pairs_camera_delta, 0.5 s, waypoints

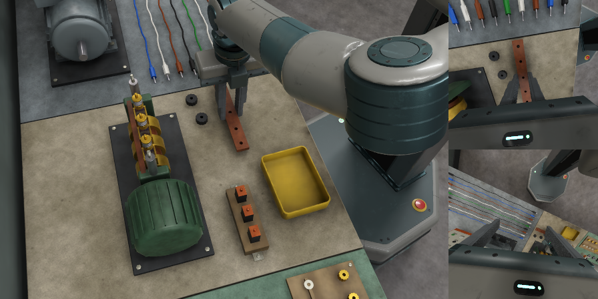R 53 -512 753, -1 53 85, 52 73 -45, 128. L 12 -81 918, -1 53 84, 96 -22 16, 25. Camera 763, 2 -53 -85

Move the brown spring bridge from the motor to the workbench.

R: position x=+1 y=+0 z=+0 rotation rx=+0.0 ry=-0.1 rz=+0.0 | L: position x=+0 y=+5 z=+6 rotation rx=+0.1 ry=+0.0 rz=+0.0 grip=-25
